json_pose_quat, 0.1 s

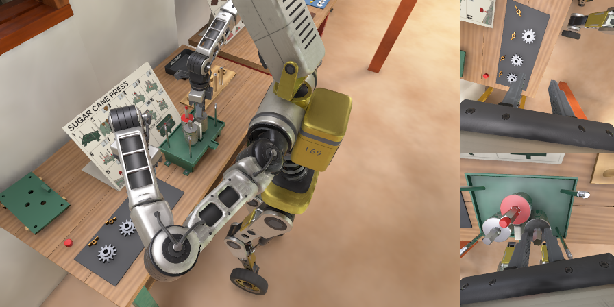R 360 -74 190, 0 0 -100, 17 -99 0, 26. L 330 319 307, 0 0 -100, -100 1 0, 42. Base. Camera -20 646 975, 20 -58 -79, -92 -38 5
{"right": {"position": [0.360, -0.074, 0.190], "rotation": [0.001, 0.996, 0.085, 0.001], "gripper": 0.026}, "left": {"position": [0.330, 0.319, 0.307], "rotation": [0.001, -0.703, 0.711, -0.001], "gripper": 0.042}, "base": [0.000, 0.000, 0.000]}

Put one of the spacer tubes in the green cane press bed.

{"right": {"position": [0.364, -0.083, 0.214], "gripper": 0.032}}
